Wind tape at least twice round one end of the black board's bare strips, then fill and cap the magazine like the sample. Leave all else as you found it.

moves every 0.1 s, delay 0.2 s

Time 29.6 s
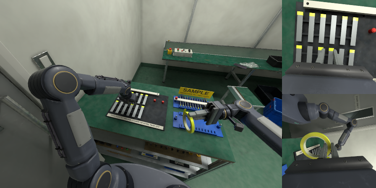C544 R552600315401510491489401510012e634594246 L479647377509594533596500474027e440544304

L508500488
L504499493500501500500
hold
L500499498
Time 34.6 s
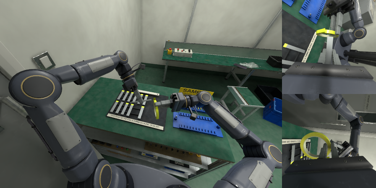C544 R516600331401511491491402483012e624619282 L499600337547574452502444417019e428546301

R490497496
R497494495
R499495493
R500496493
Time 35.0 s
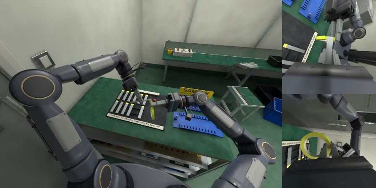C544 R510599330401511491491402483012e622621286 L500599336547574451501444417019e428546301

R501495492
R502493488 L501499500
R503488483499500500500 L503498500
R504480483492500500500 L504497500502500500500
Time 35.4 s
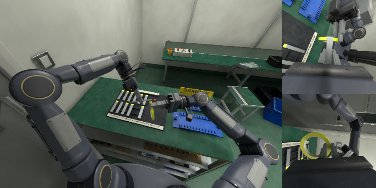C544 R510598328401511491491402483012e622620285 L500599337547574451501444417019e428546301

R504471486484501499500 L505496499503499500500
R503461496473503497500 L507495500505499500500
R502453507465504497500e496447496 L508495500506499501500
R501453524460504497500e487446504 L508495501507499501500
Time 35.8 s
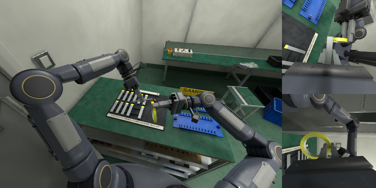C544 R511592322401510491491401491012e625614281 L501598337547575452502445416019e429546301

R500458539459504497500 L507496501507499500500
R500469551459504496500 L507495501507500500500
R501481558459505496500 L508495501508500501500
R503497562459505496500 L508495501508499501500
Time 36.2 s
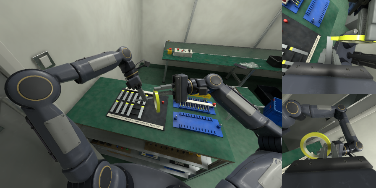C544 R512572331401510490486413547012e620592283 L505596338547579461504454411019e429544299

R504512561460505497500 L508496500507499501500
R506529555460505497500 L508496501507499500500
R509542547459506496500 L508495500507499500500
R512554535459506495500 L508495500507499501500
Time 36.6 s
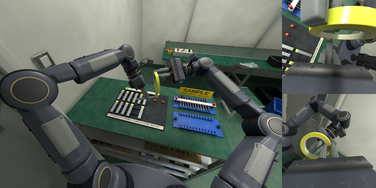C544 R513569356401510489486455588012e606585295 L508595339546584470505464407019e430543296

R513560520459505496500 L508495500507500501500
R516565502459505496500 L509495500507500500500
R517563485460505496500 L508495500507499500500
R518556467460504496500 L508494500507499501500
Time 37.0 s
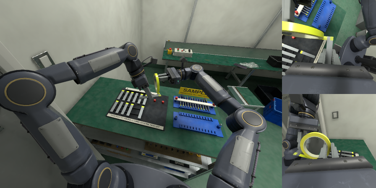C544 R517587370401511490491505599012e601592303 L511593339545586478506472404019e431541294

R518548453460504496500 L508494501508499501500
R519534441459504495500 L508494501508499500500
R517519432459504496500 L508495500507499500500
R515498429460503496500e522466448 L508495501507500500500
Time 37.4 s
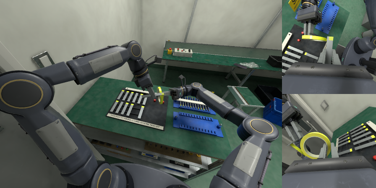C544 R525614360401510491500566575012e613596293 L515591340545589488508483402019e432540292

R513482430460503496500 L508495502507500500500
R510463437459503496500 L507494502508499500500
R507449447460503496500 L507494501508498501500
R504437462460503497500 L507495501507499501500
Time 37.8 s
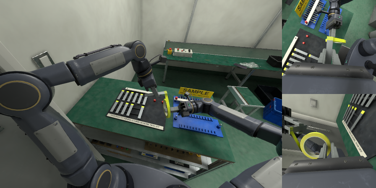C544 R531617336401510492507594532012e622582271 L518590341544590496508492401019e433539291

R502431478459504497500 L507496501507499500500
R500428498459504497500 L507496502507499500500
R498429513459504497500 L507495501507499501500
R498438531460504498500 L508495501507499501500
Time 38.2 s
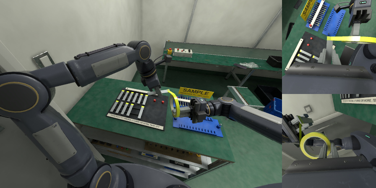C544 R534593317401511492513593467012e612557251 L522588342543590507509504401019e434539290

R499447544458504498500 L508495501507499501500
R500465554459504498500 L508496501507499501500
R501481559459505497500 L507496501507499501500
R502500559459506497500 L507496501507499501500
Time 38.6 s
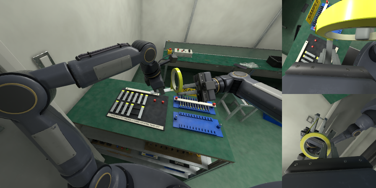C544 R534567328401511490515558420012e605552257 L525586343542589517511514402019e435538289

R504516555459506496500 L508495500508500500500
R507532544460506496500e495529543 L508495500507500500500
R510542532459505496500e498527532 L508494500507499500500
R512548515459505497500 L507495501507499501500
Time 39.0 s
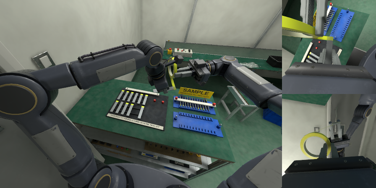C544 R535566351401511490510503401012e601560279 L529585343541587527512524404019e437538288

R514550499459505496500 L507494500508500501500
R515546480459505496500 L508495500507500501500
R515537465459505496500 L508494500507499500500
R515523452459505496500 L508494500507499500500
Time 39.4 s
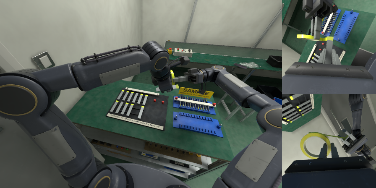C544 R540585359401510490503447415012e602568287 L532583344540584536512534407019e438537288

R515509445459504495500 L507494500508499500500
R512492444461503496500 L507494501508500500500
R509478449463503496500 L507494501507500500500
R506469458467503497500 L505495501506499500500
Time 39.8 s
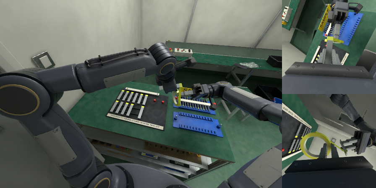C544 R546595345401510492495412453012e605560274 L535581345539581543513542410019e440537288

R504466469477502498500 L504496501505499500500
R501471481506498500500e495490479 L502498501
R499478488535495503500e502497485
R499483489551494505500
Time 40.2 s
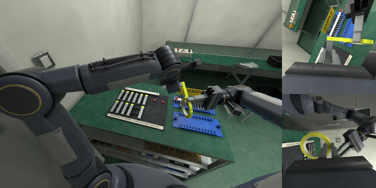C544 R550585325401510492489401504012e600549258 L538579345538577552513551415019e442537289

R499486487554494505500
R499488485553494504500
R499491484553494505500
R500494482553494505500
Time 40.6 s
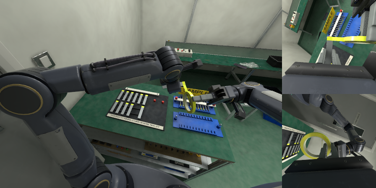C544 R550578321401510491495411455012e599547251 L538579346538577552513551415019e442537289

R501498481553494505500
R501502481552493504500
R501505481553493504500
R501508483553494504500
